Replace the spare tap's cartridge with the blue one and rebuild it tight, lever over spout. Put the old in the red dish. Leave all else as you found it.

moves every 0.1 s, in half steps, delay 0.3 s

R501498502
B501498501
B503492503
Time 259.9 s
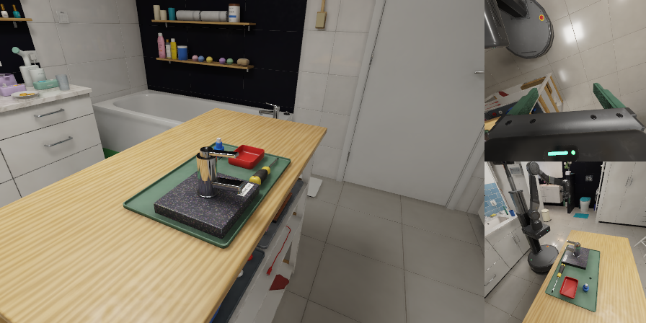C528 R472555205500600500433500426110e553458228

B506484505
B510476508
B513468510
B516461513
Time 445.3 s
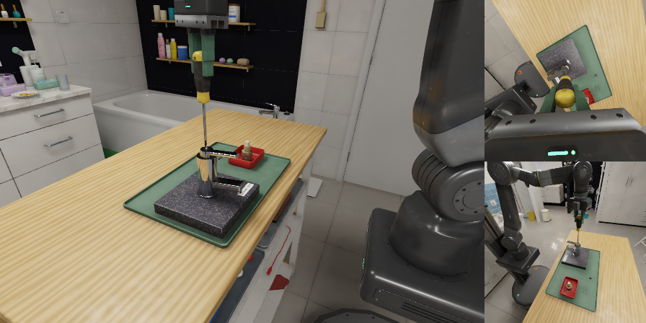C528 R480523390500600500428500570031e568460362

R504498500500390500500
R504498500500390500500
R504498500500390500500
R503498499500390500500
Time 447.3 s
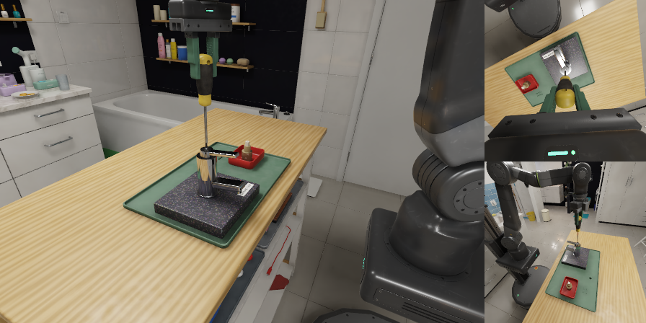C528 R481525390500600500415500447031e569460362

R499508502500612500500
R499508502500612500500
R500508500500612500500
R500508500500612500500
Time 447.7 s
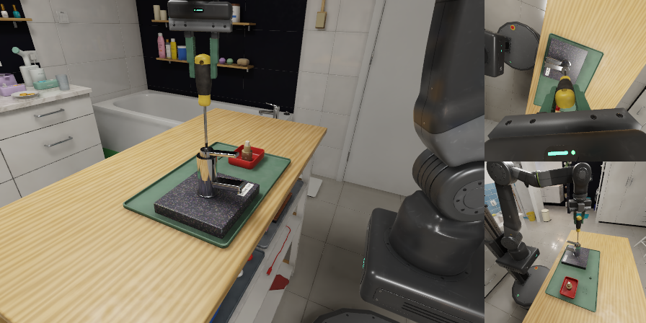C528 R481525390500600500401500516031e569460362

R502508501500612500500
R502508501500606500500
R502508501500570500500
hold
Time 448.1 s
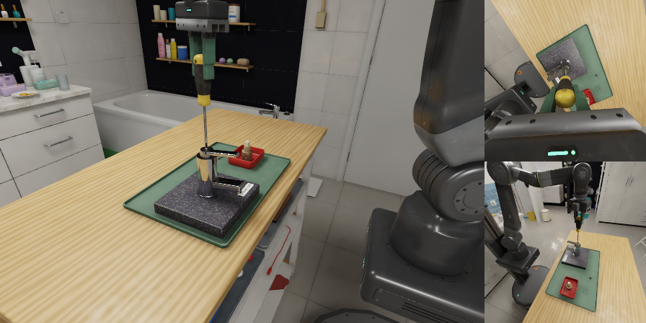C528 R480525390500600500444500583031e568460362

hold
hold
R500506500500498500508
R500500500500492500500
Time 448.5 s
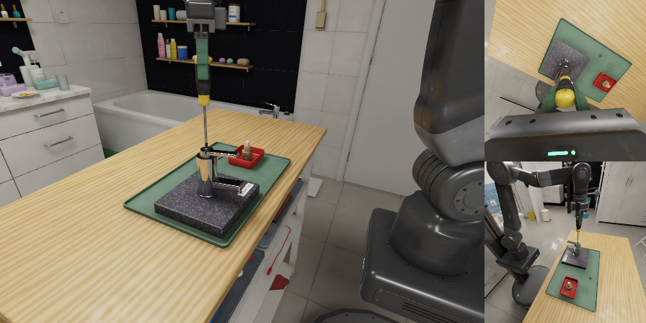C528 R480525390499600500489500599031e569460362

R502486501500492500500
R503470502500492500500
R510468506500476500508
R519480512499452502500
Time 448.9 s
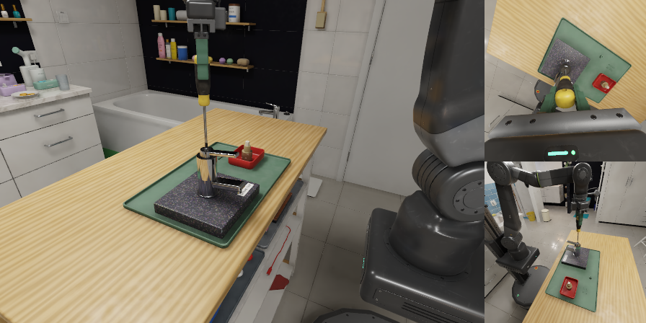C528 R480524390500600500485500599031e569460362

R528490520498424503500
R536496525497402505500
R538500529497390505500
R540500530495386504500
